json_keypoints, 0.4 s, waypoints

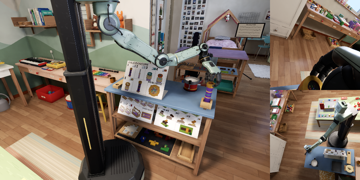R 803 -7 202, 0 0 -100, 26 -97 0, 52, tips 19 19 149, 31 91 150, 8 90 150, -13 52 67. Base. Camera 109 -903 665, 12 88 -46, 99 -15 -2
{"arm": {"points": [802.9, -6.2, 322.5, 793.3, 28.2, 202.4, 812.2, -41.4, 202.6], "thumb": [18.9, 19.4, 148.7], "index": [31.4, 90.7, 150.1], "middle": [8.3, 90.5, 149.7], "ring": [-13.4, 51.6, 67.2]}, "base": [0.0, 0.0, 0.000]}

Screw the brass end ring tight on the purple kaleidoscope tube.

{"arm": {"points": [804.2, -7.2, 322.2, 782.0, 25.2, 202.5, 825.5, -38.4, 202.0], "thumb": [18.5, 16.3, 148.8], "index": [31.2, 93.4, 150.4], "middle": [8.3, 93.3, 149.8], "ring": [-13.3, 51.1, 67.1]}, "base": [0.3, 0.0, 0.000]}
